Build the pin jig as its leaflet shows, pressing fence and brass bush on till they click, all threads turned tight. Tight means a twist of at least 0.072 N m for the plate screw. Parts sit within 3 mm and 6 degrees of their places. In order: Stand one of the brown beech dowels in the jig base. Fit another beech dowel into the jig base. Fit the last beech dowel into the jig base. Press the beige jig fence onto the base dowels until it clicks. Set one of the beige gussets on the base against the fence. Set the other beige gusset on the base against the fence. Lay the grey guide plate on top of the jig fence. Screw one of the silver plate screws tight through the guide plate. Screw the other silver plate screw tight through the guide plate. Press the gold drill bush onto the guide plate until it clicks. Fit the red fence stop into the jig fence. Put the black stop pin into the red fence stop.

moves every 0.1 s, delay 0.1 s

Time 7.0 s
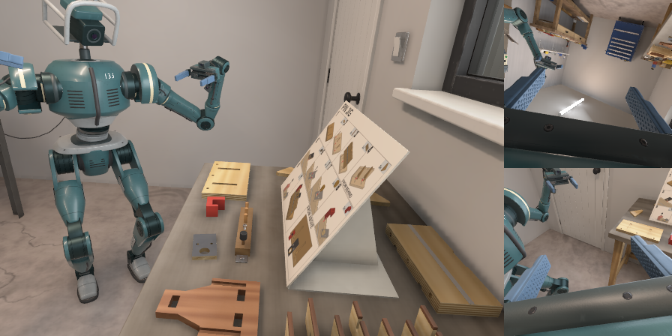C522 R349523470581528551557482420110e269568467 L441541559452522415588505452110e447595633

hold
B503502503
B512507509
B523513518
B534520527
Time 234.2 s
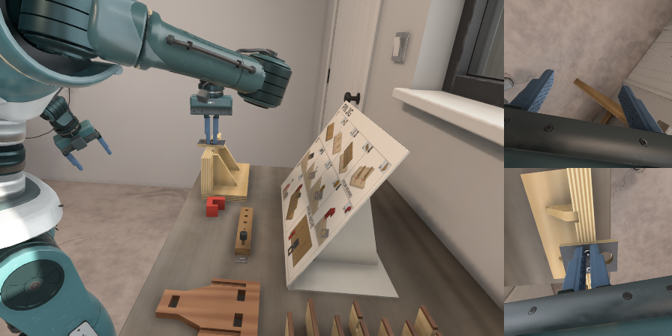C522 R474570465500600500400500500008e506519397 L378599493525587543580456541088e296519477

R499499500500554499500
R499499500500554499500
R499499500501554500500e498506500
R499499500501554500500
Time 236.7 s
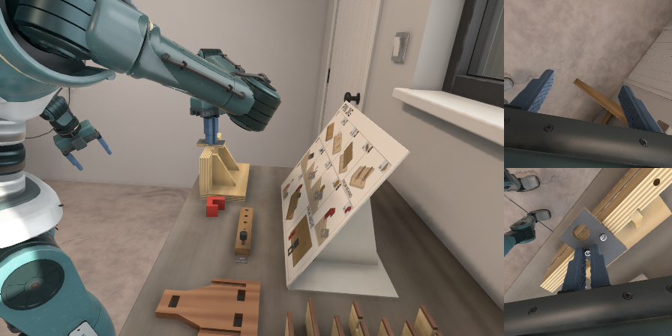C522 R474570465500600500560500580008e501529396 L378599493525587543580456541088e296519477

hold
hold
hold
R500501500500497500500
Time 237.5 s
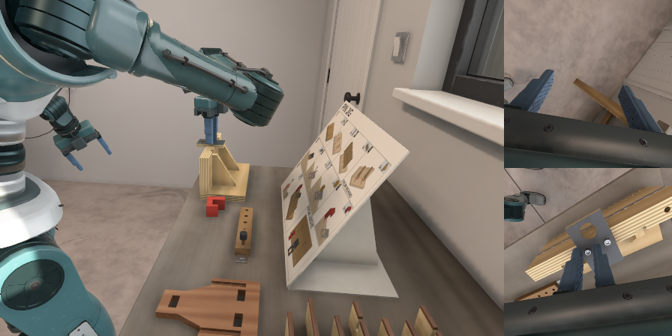C522 R474570465500600500522500598015e502527396 L378600493525587543580456541088e296519477

R500500500500446501500
R501500500499446501500
R501500500499445500500
R500500500500445500500e504489501
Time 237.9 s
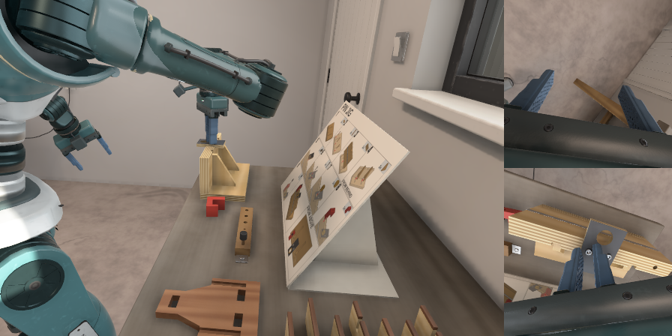C522 R474570465500600500435500576015e504522397 L378599493525587543580456541088e296519477

R499500500500446500500
R500499500500446500500
R500500500499446501500
R501500500499446501500
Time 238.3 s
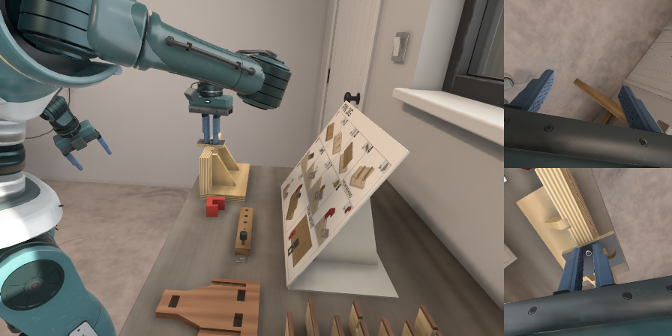C522 R474569465500600500401500515015e505519397 L378599493525587543580456541088e296519477

R500500500500445500500
R500500500500445500500e502491501
R500500500499446500500
R500500500499446500500
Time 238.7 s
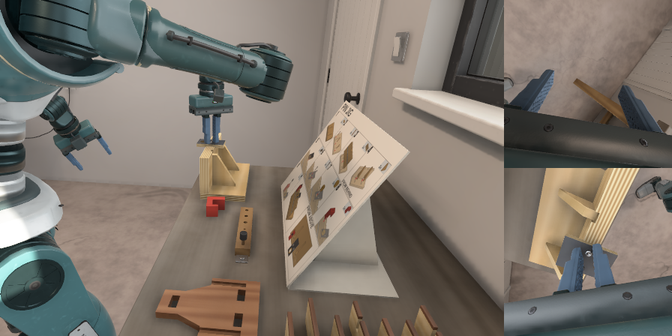C522 R474570465500600500422500438015e506516397 L378599493525587543580456541088e296519477

R500500500500446501500
R500499500500446501500
R500500500500446500500e501492502
R500500500500446500500
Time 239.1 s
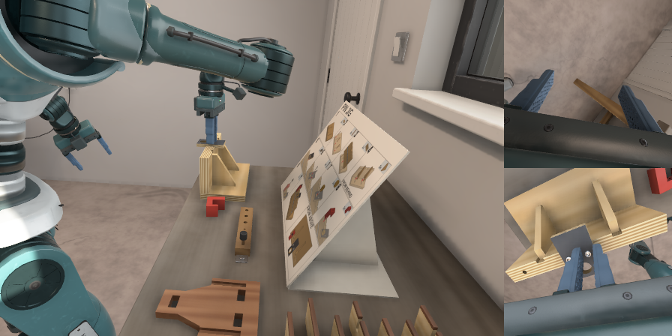C522 R474569465500600500492500400015e507514397 L378599493525587543580456541088e296519477

R500500500500446500500
R500500500499446500500
R500500500499446500500
R500500500500445501500
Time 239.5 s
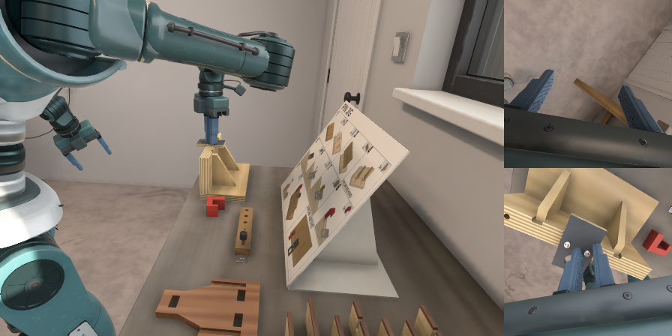C522 R474569465500600500567499426015e507511398 L378599493525587543580456541088e296519477

R500500500500445501500e501493501
R501500500499450500500
R500500500500469500500
R499501499500489500500
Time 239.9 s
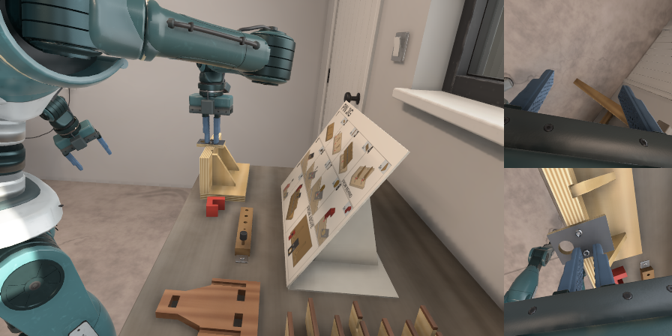C522 R474570465500600500600500494015e507509398 L378600493525587543580456541088e296519477

R500500499500498500500
R500500500
hold
R500500500500500500485
R500500500
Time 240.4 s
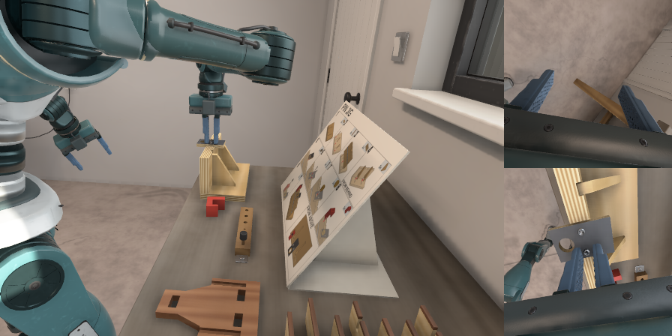C522 R474570465500600500600500496015e507509398 L378599493525587543580456541088e296519477

hold
hold
R501500500500504500500
R501500500500523500500
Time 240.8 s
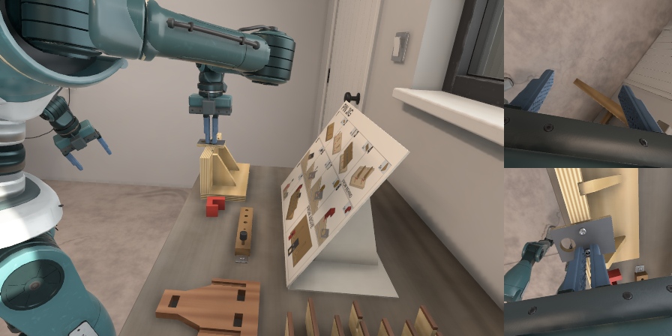C522 R473570465500600500600500496008e507509398 L378599493525587543580456541088e296519477

R501500500500544500500
R501500500501553499500
R501500500501554499500e500503499
R501500500500554499500
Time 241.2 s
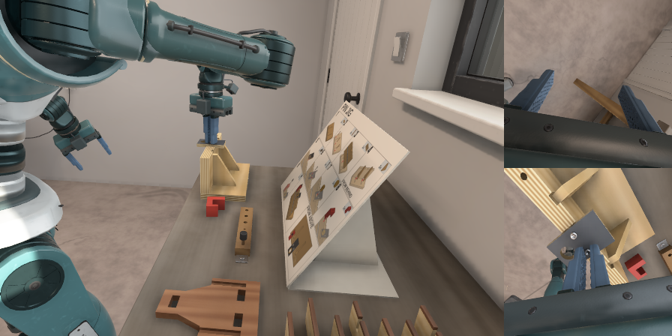C522 R473570465500600500584500445008e507511398 L378599493525587543580456541088e296519477

R501500500500555500500
R501500500500555500500
R501500500500554499500e499504500
R501500500500554499500
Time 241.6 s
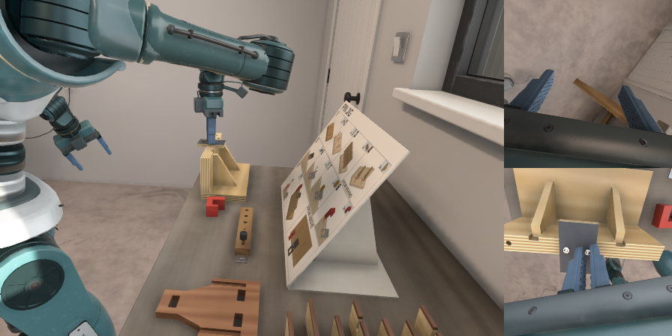C522 R473570465499600500507500400008e507514397 L378599493525587543580456541088e296519477

R501500500500555499500
R500500499501555499500e500503499
R500500499501554499500
R500500499500554500500
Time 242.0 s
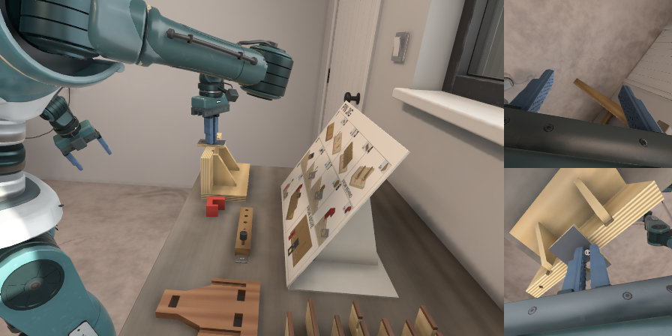C522 R474570465500600500432500427008e506516397 L378600493525587543580456541088e296519477

R500500499500554500500
R499500499500554500500
R499500499500554500500e498505500
R499500499500554500500
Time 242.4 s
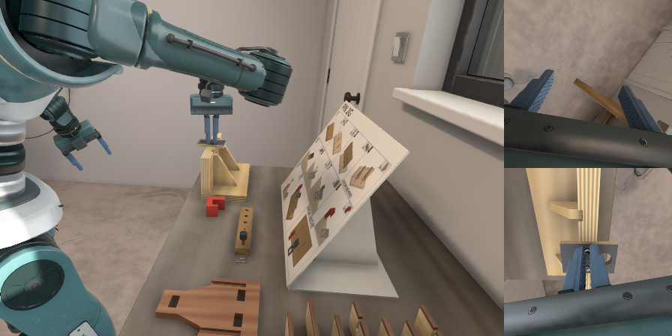C522 R474570465500600500401500490008e506518397 L378599493525587543580456541088e296519477

R499500499500554500500
R499500499500554500500
R498500499500554500500
R498500500500554500500e498506500
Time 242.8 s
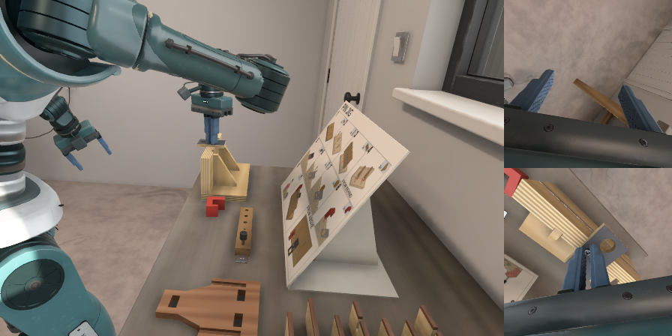C522 R474570465500600500432500573008e504523396 L378599493525587543580456541088e296519477

R498500500501554500500
R498500500501554500500
R498500500501554500500
R498500500501554500500
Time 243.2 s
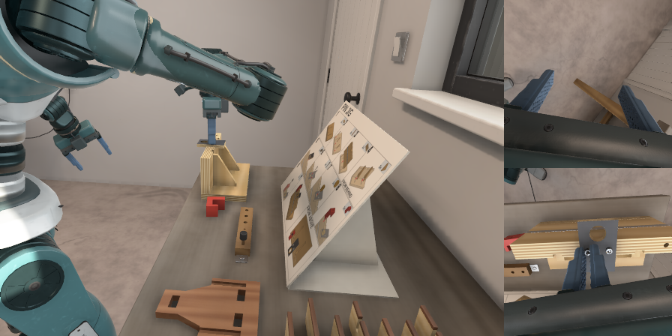C522 R474570465500600500506500600008e503526396 L378599493525587543580456541088e296519477

R498500501500550500500e495508500
R498500501500532500500
hold
hold
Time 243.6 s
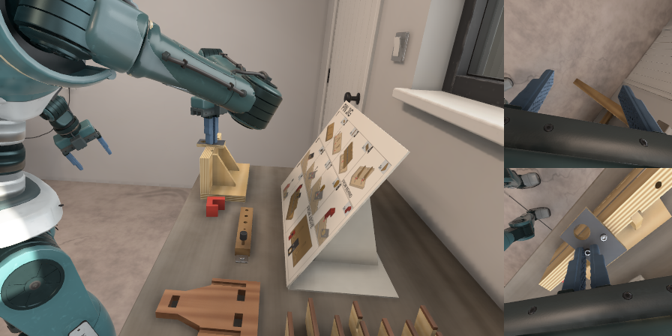C522 R474570465500600499560500580008e502528396 L378599493525587543580456541088e296519477

hold
R499499501501500500510
R499499501501500500507
hold
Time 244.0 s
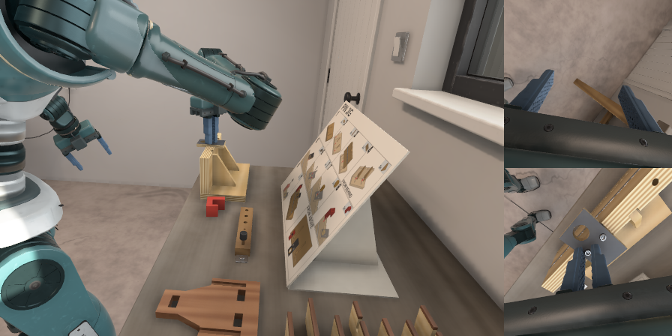C522 R473570465500600500561500579015e501529396 L378599493525587543580456541088e296519477

hold
R500501499500487500500
R500501500499465500500
R500500500499451500500
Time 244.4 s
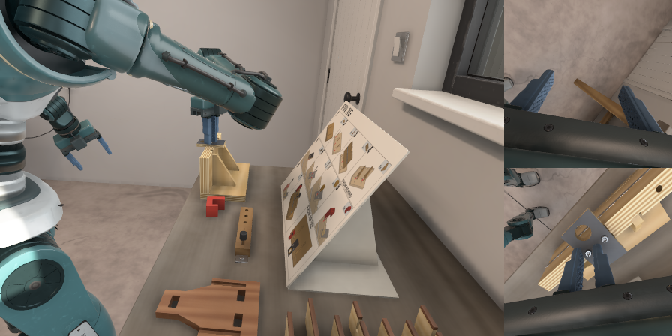C522 R473570465500600500540500592015e502527396 L378599493525587543580456541088e296519477

R500499500500447501500
R501500500500446501500e506488500
R501500500500445500500
R500500500499445500500
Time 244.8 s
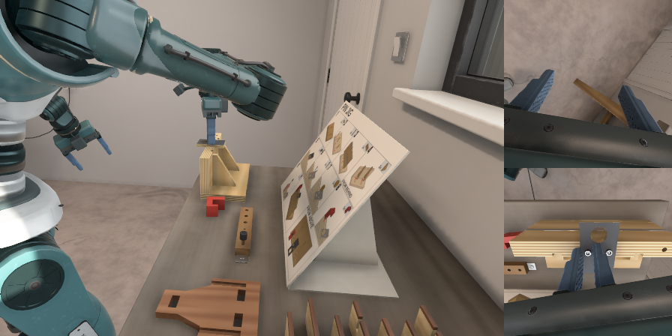C522 R474570465500600500471500596015e504524396 L378599493525587543580456541088e296519477

R500500500499446501500
R500500500499446501500
R501500500500446500500
R500500500500446500500e503490501
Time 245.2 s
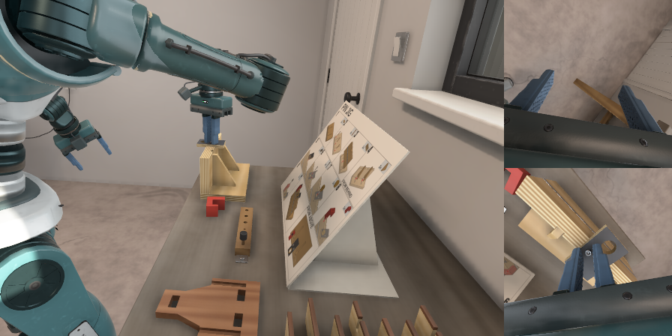C522 R474570465500600500406500535015e505520397 L378599493525587543580456541088e296519477

R499500500499445501500
R500499500499445501500
R500500500500446500500
R501500500500446500500
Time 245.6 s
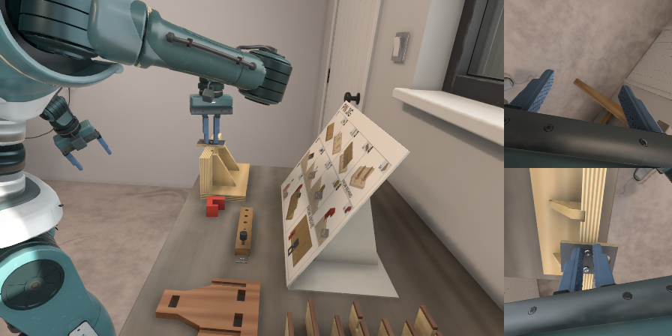C522 R473570465500600500411500455015e506517397 L378599493525587543580456541088e296519477

R500500500500446500500
R500500500500446501500e502491501
R500500500499445501500
R501500500500445500500
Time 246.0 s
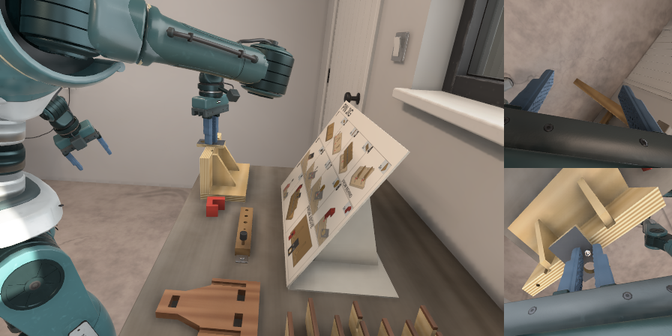C522 R474570465500600500462500407015e507514397 L378599493525587543580456541088e296519477

R500500500500446500500
R500499500500446500500
R500500500499445500500
R500500500499446500500e501493501
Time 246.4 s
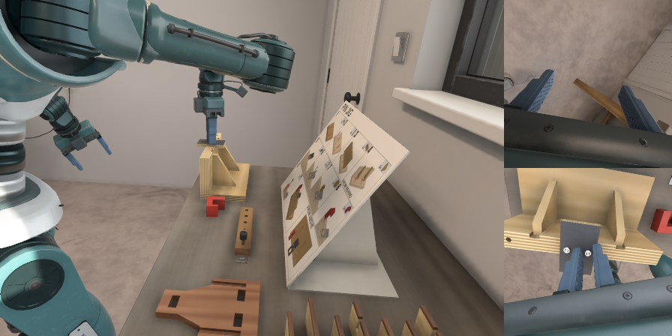C522 R473570465500600500542500409015e507512397 L378599493525587543580456541088e296519477

R500500500500446501500
R500500500500446501500
R500500500500445500500
R500500500500458500500
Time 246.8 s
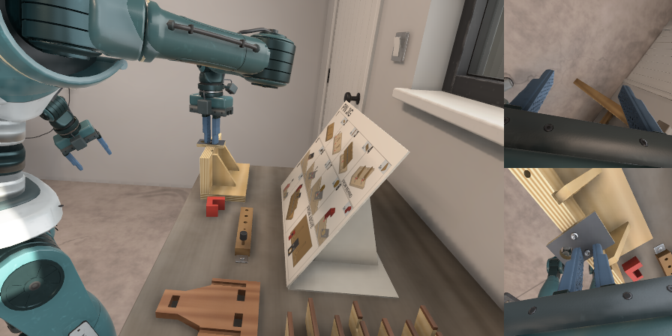C522 R474570465500600500595500469015e507510398 L378599493525587543580456541088e296519477

R500500499500480500500
hold
hold
R500501500500500500485
hold
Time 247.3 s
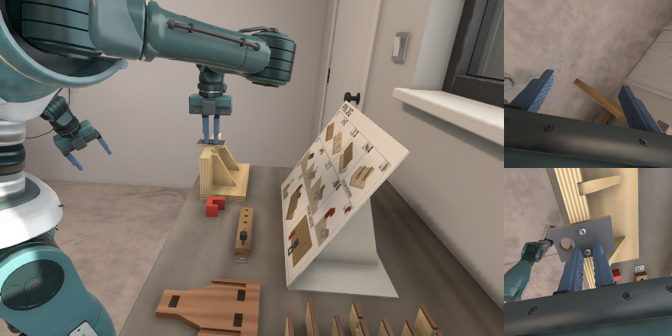C522 R474570464500600500600500497015e508510398 L378599493525587543580456541088e296519477

hold
R501500500
R501500500500504500500
R501500500500523500500e500497501
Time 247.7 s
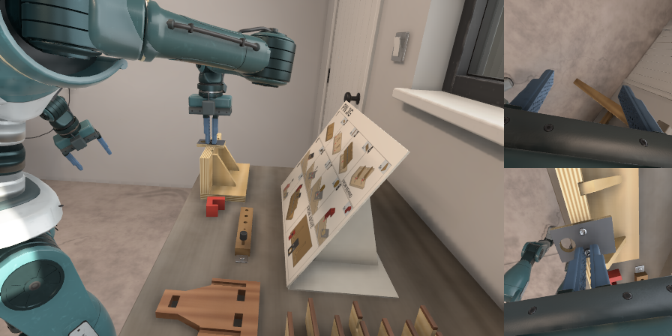C522 R473570465500600500600500497008e507510398 L378599493525587543580456541088e296519477

R501500500500543500500
R501500500500553500500
R501500500500555499500
R501500500500555499500
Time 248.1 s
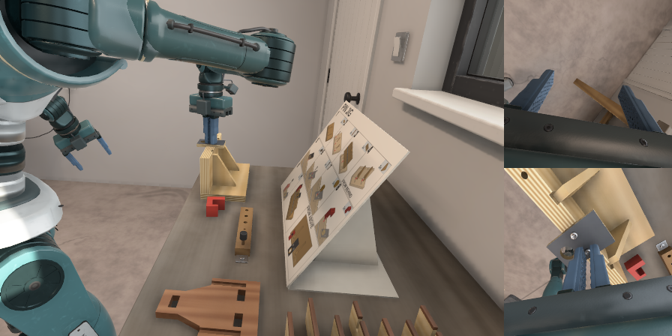C522 R473570465500600500579500438008e507511398 L378599493525587543580456541088e296519477

R501500500500555499500
R501500500500554499500e500502499
R501500500500554499500
R501500500500555499500
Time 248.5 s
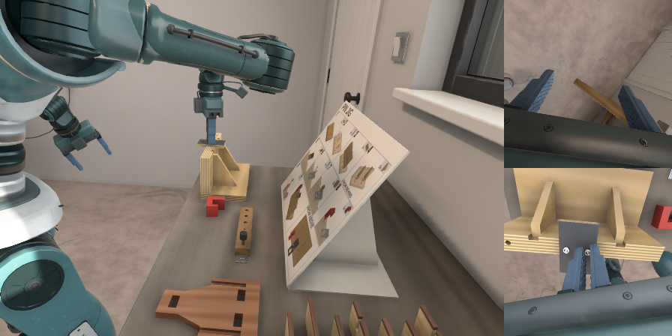C522 R473570465500600500518500402008e507513397 L378599493525587543580456541088e296519477

R501500500501555499500
R501500499501554499500
R501500499500554500500e499504500
R500500499500554500500
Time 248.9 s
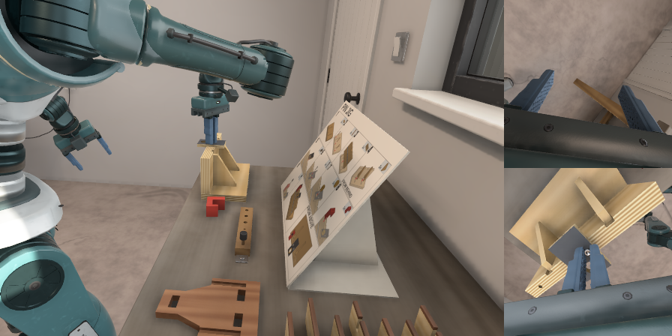C522 R474570465500600500441500420008e507515397 L378600493525587543580456541088e296519477

R500500499500554500500
R500500499500554500500
R499500499500554500500
R499500499500555499500e498505500
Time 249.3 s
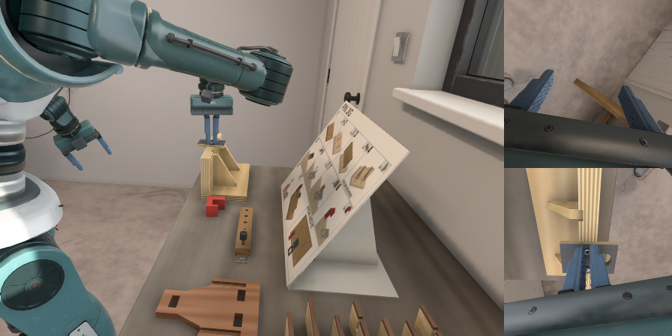C522 R474570465500600500400500498008e506519396 L378600493525587543580456541088e296519477

R499500499500554499500
R499500499500554500500
R498500499500554500500
R498499500500554500500e497507500
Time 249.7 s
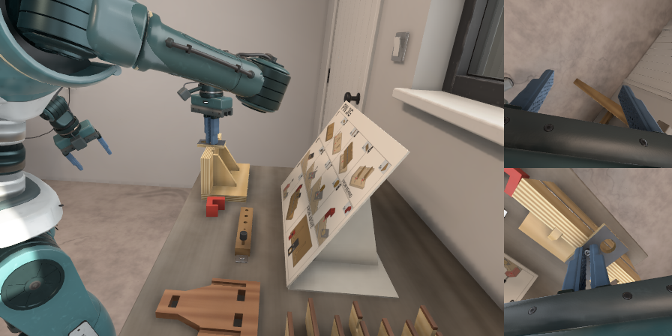C522 R474570465500600500424500565008e505521396 L378600493525587543580456541088e296519477

R498499500501554500500
R498499500501554500500
R498499500501554500500
R499499500501554500500e497508499
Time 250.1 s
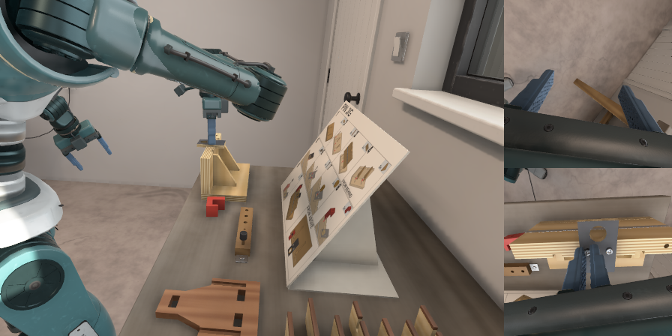C522 R474570464501600500495500600008e503525396 L378599493525587543580456541088e296519477

R499499501501551500500
R499499501501532500500
hold
hold
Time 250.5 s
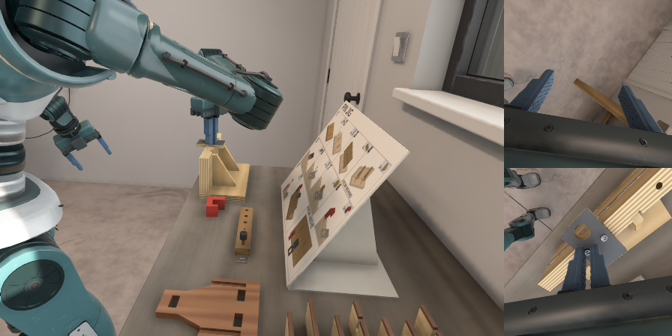C522 R474570464500600500560500580008e502529396 L378599493525587543580456541088e296519477

R500499501500500500500
hold
hold
R500499500500500500510
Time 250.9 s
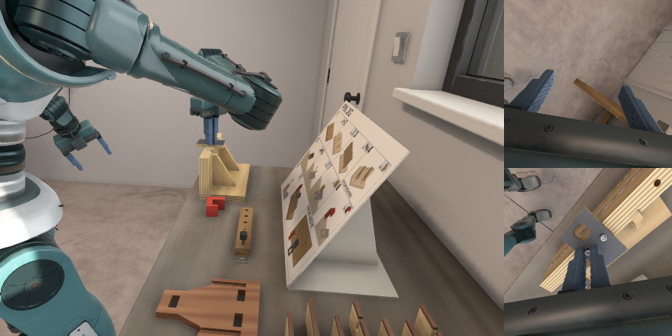C522 R474570465500600500560500580008e502529396 L378599493525587543580456541088e296519477

R500499500500500500507
hold
hold
R500501500500496500500
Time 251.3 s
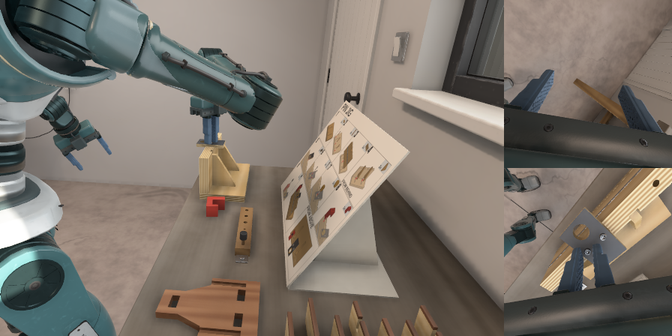C522 R474570465500600500560500580015e502528396 L378599493525587543580456541088e296519477

R500501500500477500500
R500500500500457500500
R500500500500448500500e506488500
R501500500500446500500
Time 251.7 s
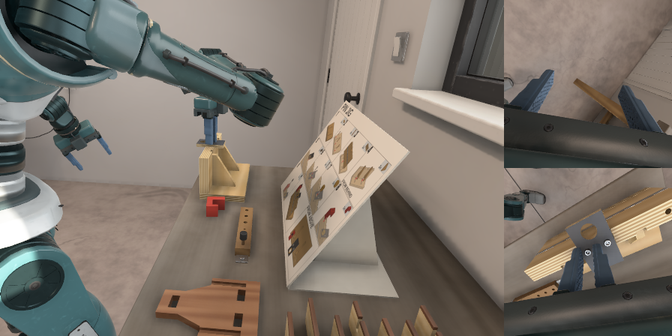C522 R473570465500600500521500598015e502527396 L378599493525587543580456541088e296519477

R501500500499446500500
R500500499499446501500
R500500500499445501500
R500500500500445500500
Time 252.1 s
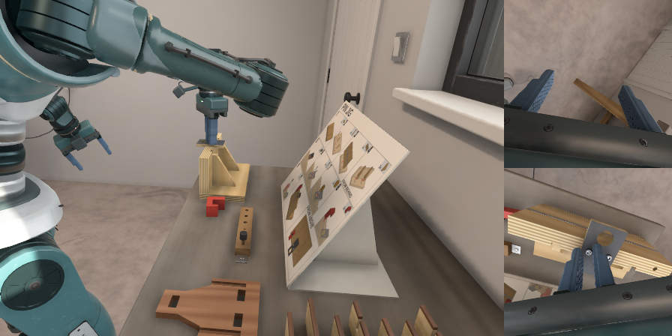C522 R474570465500600500443500582015e504523396 L378599493525587543580456541088e296519477

R500500500500446500500e503489502
R500499500499446501500
R500500500499446501500
R500500500500446500500
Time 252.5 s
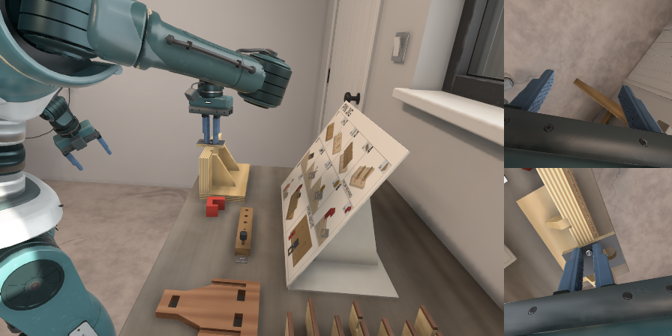C522 R474570465500600500401500514015e506519397 L378599493525587543580456541088e296519477

R500500500500446500500
R500500500499445500500
R501500500499446500500e502491501
R500500500500446501500
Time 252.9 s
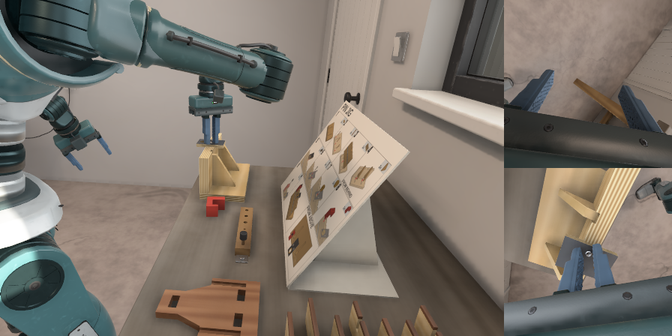C522 R474570465500600500422500437015e506516397 L378599493525587543580456541088e296519477

R500500500500446501500
R500500500500446500500
R500500500500445500500
R500500500499445500500
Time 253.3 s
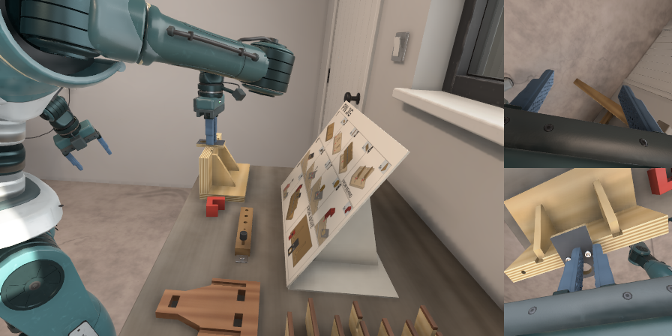C522 R474570465500600500492500400015e507514397 L378599493525587543580456541088e296519477

R500500500499446500500e501492501
R500500500500446501500
R500499500500446501500
R500500500499446500500
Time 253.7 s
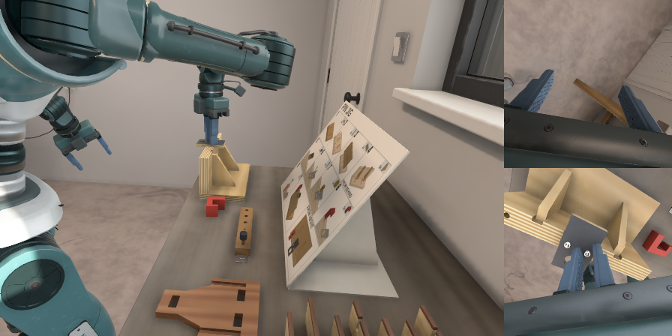C522 R474570465500600500568500426015e507511397 L378599493525587543580456541088e296519477

R500500500500445500500
R500500500500449500500
R501500500500469500500e501495500
R500500500500489500500
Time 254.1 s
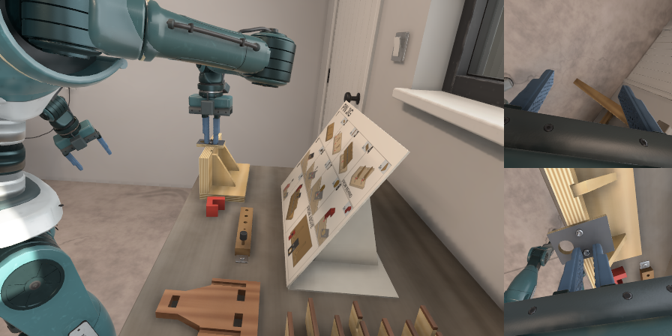C522 R474570465500600500600500495015e507509398 L378599493525587543580456541088e296519477

hold
hold
R500500500500500500485
hold
hold
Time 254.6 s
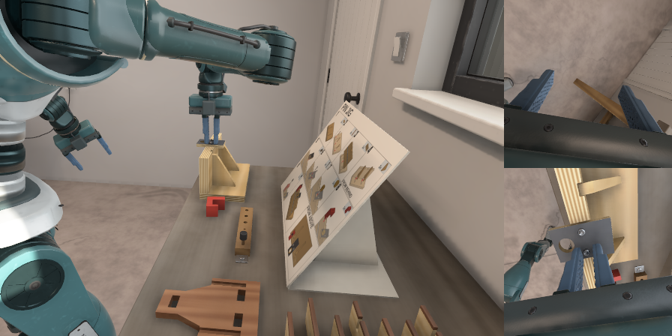C522 R474570465501600500600499497015e508509398 L378599493525587543580456541088e296519477

hold
R501500500500504500500
R501500500500523500500
R501500500500544500500
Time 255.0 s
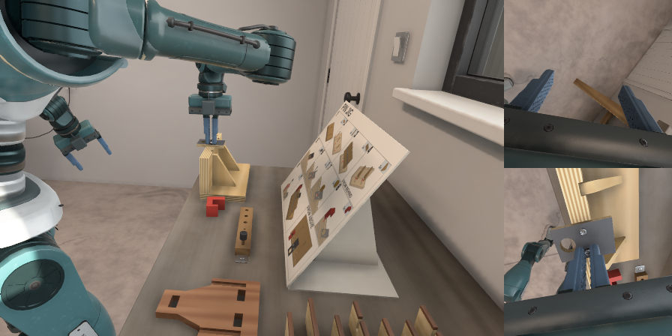C522 R473570465500600500600500495008e507509398 L378599493525587543580456541088e296519477

R501500500500553500500
R501500500500554500500e500503499
R501500500501555499500
R501500500500555499500
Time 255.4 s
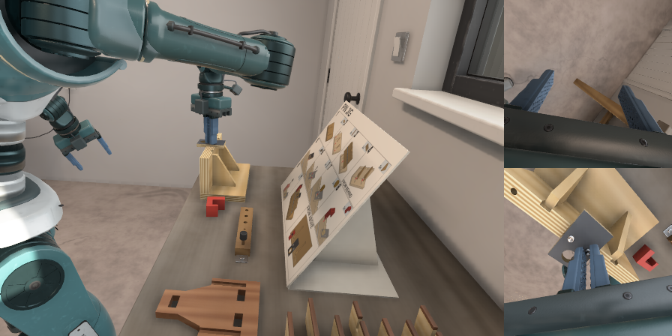C522 R473570465499600500572500431008e507511398 L378599493525587543580456541088e296519477

R501500499500555499500
R501500500500555499500e500503499
R501500500500554499500
R501500500500554499500
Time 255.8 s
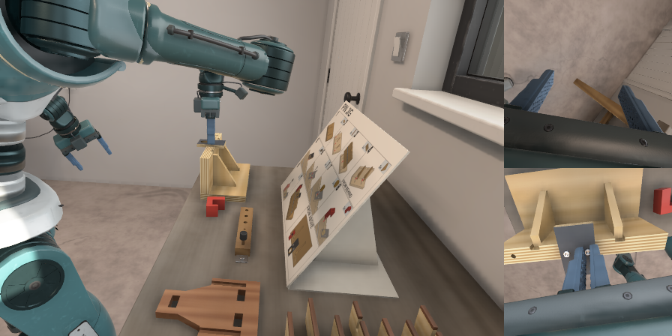C522 R473570465500600500488500401008e507513397 L378600493525587543580456541088e296519477

R500500499501554499500
R500500499501555500500e500504498
R500500499500554500500
R500500499500554500500
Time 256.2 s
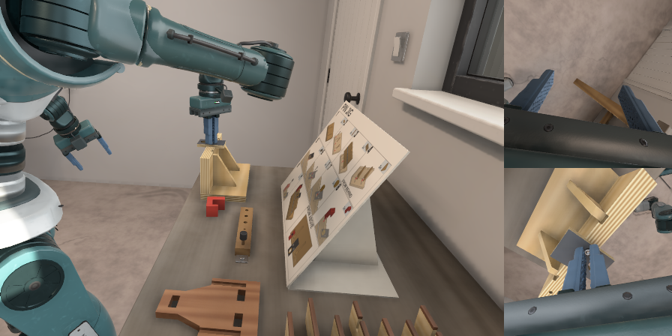C522 R474570465500600501425500433008e507515397 L378599493525587543580456541088e296519477

R500500499500554500500
R499500499500554500500
R499500499500554500500e498506500
R499500499500554500500
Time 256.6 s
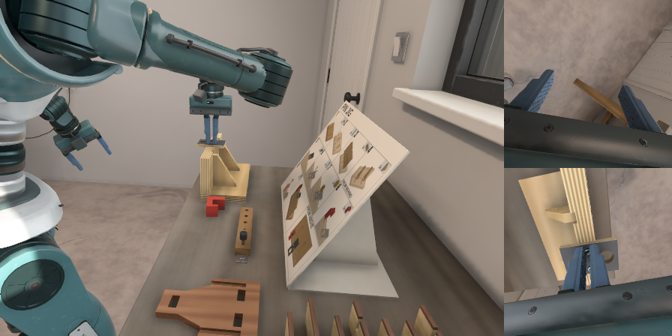C522 R474570465500600500400500509008e506519396 L378600493525587543580456541088e296519477

R499500499500555500500
R499500499500554500500
R499500500500554500500e497506501
R499500500500554499500
